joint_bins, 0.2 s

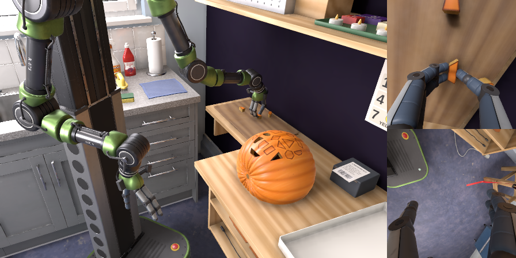R joints -7 -31 117 5 -107 16, 258 -203 67, 30 -6 -95, 94 -14 31, 126, tips 0 -75 146, 12 74 147, -12 74 147. L joints 55 17 63 -9 -40 -167, 383 672 34, 0 0 -100, 44 90 0, 13, tips 0 17 146, 12 -13 147, -12 -13 147. Torso joints 815. Base. Camera 729 -716 778, -40 76 -52, 88 47 -1

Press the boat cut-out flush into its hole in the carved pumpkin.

128 128 128 128 128 128 255 128 128 128 128 128 128 128 128 128 128 128 129 128 127 128 0 128 128 127 128 127 127 128 127 127 128 128 128 128
